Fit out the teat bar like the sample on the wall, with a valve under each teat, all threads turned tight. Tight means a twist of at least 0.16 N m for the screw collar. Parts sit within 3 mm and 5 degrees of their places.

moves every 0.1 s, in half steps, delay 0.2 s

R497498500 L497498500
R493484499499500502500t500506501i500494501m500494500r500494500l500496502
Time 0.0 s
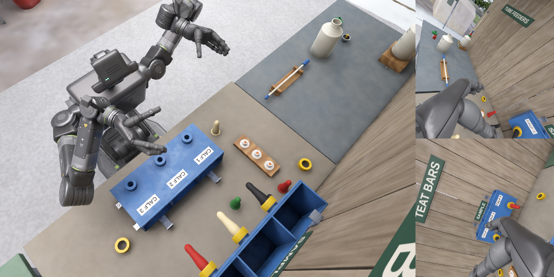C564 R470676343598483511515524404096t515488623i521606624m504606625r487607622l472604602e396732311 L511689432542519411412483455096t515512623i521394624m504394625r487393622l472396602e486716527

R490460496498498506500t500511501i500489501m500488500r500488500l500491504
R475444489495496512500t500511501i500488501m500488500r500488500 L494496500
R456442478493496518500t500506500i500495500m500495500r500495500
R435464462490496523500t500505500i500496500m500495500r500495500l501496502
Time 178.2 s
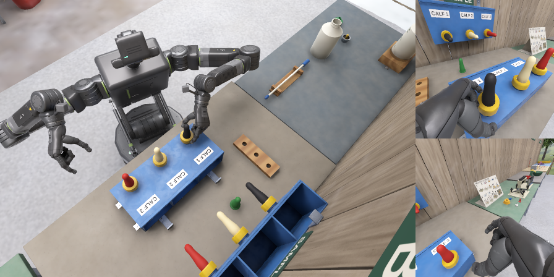C564 R397724337559577475461500408048t515503624i515590625m507543574r490541566l479539560e319739370 L487759383446579472453500588047t515494624i515409625m506457574r490460566l478461559e557739475

L538498493i500499500
L544498501t499497501i499498500
L545498494t499495501
L540498482t499493501
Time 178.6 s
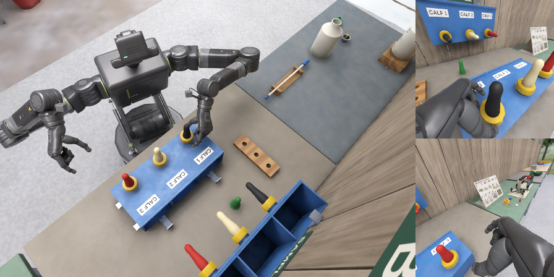C564 R397724337559577475461500408048t515503624i515590625m507543574r490541566l479539560e319739370 L492759379446579472454499589050t515499624i516412626m506457574r490460566l478461559e556740473

L533498481t500492501
L515498526t501491501
L494498577t502492501
L460498601t502498500e499494571
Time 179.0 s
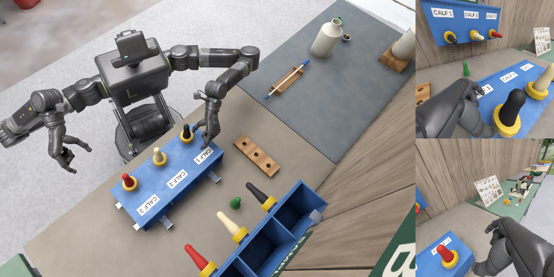C564 R397724337559577475461500408048t515503624i515590625m507543574r490541566l479539560e319739370 L499759376445579472454499589047t513496624i515412626m506457574r490460566l478461559e557741475

L435498584t501502500
L450500533t500503499
L482500487
L495500464
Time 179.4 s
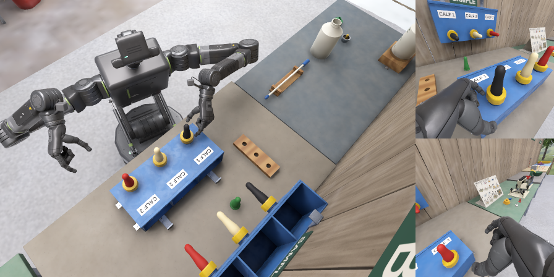C564 R397724338559577475461500408048t515503624i515590625m507543574r490541566l479539560e319739370 L491759393446579471453500588044t515493625i515411625m506457574r490460566l478461559e557741486

L489500458t500501500i502501500
L476500463i502502500
L470500471
L478498483i502504501
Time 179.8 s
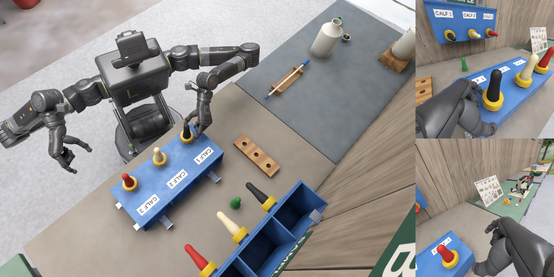C564 R398724337559577475461500408048t515503624i515590625m507543574r490541566l479539560e319739370 L490759386446579471453500588047t515494624i514409625m506457574r490460566l478461559e557740480

L488498495i502506501
hold
Li501507501
hold
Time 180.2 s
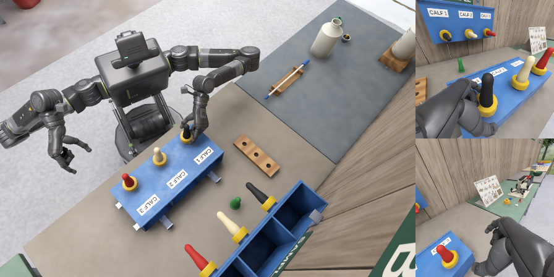C564 R397724337559577475461500408048t515503624i515590625m507543574r490541566l479539560e319739370 L486759383446579472453500588047t515495624i515409625m506457574r490460566l478461559e556739473

L502498491i501508501
L511498472
L522500469i500507500
L533500484i499501500
L541498499i499497499
